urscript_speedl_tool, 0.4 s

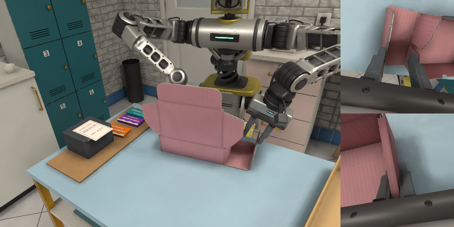R -37 515 723, -21 83 -51, -92 1 39, 9. L 221 452 616, -32 94 14, -86 -35 38, 38. Base. Camera 534, -3 50 86, 100 6 0

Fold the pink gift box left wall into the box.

speedl(in_tool([0.000, 0.000, 0.000, 0.00, 0.00, 0.00]), a=5) # right
rq_move(240) # right
speedl(in_tool([0.001, -0.106, -0.001, -0.41, 0.00, 0.00]), a=5) # left
rq_move(78) # left
set_base([0.000, 0.000, 0.000])
